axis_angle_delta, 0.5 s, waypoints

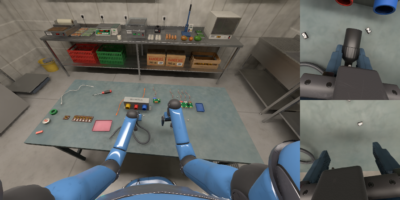R 497 -184 131, 0 0 -100, 0 -100 0, 94. L 599 62 64, 43 -7 -90, -16 -99 0, 33. Base. Camera 109 -7 873, 64 -5 -76, -8 -100 0

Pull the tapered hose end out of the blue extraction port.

right position: -0.1 0.1 0.0; rotation: -0.66 -0.75 0.01 0.1
left position: 1.9 9.5 0.1; rotation: -0.24 0.26 -0.94 0.5; gripper: 0.0
base: 0.0 0.0 0.0
